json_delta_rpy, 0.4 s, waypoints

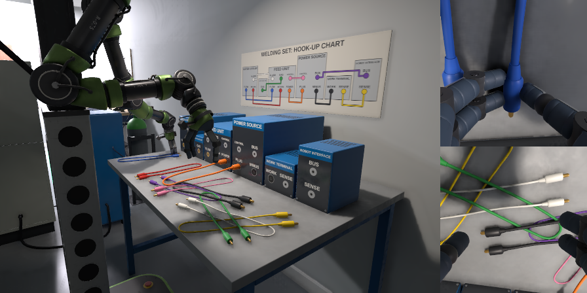R 234 -289 1010, 6 2 -100, -30 95 0, 84, tips 0 -51 146, 12 50 147, -12 50 147. L 486 506 818, 14 -7 -99, 26 96 -3, 11, tips 0 13 144, 12 -15 146, -12 -14 147. Base. Camera -185 -999 1230, 55 80 -22, 82 -57 0

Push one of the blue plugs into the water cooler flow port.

{"right": {"position": {"x": 0.2, "y": 0.3, "z": 0.0}, "rotation": {"roll": 0.1, "pitch": 0.0, "yaw": 0.0}, "grip": 0.67, "thumb": {"thumb_x": 0.0, "thumb_y": 0.3, "thumb_z": 0.0}, "index": {"index_x": 0.0, "index_y": 1.0, "index_z": 0.0}, "middle": {"middle_x": 0.0, "middle_y": 1.0, "middle_z": 0.0}}, "left": {"position": {"x": 2.5, "y": 13.6, "z": 53.6}, "rotation": {"roll": 1.2, "pitch": 0.1, "yaw": 8.3}, "grip": 0.00, "thumb": {"thumb_x": 0.0, "thumb_y": -23.4, "thumb_z": -12.1}, "index": {"index_x": 0.0, "index_y": 20.5, "index_z": -9.4}, "middle": {"middle_x": 0.0, "middle_y": 22.5, "middle_z": -10.7}}, "base": {"forward": -0.2, "left": 0.0, "turn_left": 0.0}}
